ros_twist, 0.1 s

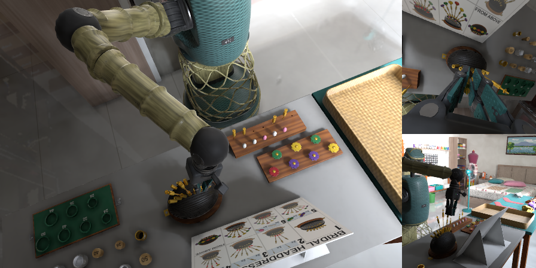R 814 -345 244, 0 -24 -97, -1 -97 24, 11. Base. Camera 1040 -317 1001, -44 4 -90, 35 93 -13

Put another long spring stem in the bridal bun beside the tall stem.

twist: {linear: {x: -0.002, y: -0.002, z: -0.021}, angular: {x: 0.00, y: -0.02, z: 0.01}}
gripper: {position: 0.000}
cmd_vel: {linear: {x: 0.000, y: 0.000}, angular: {z: 0.00}}
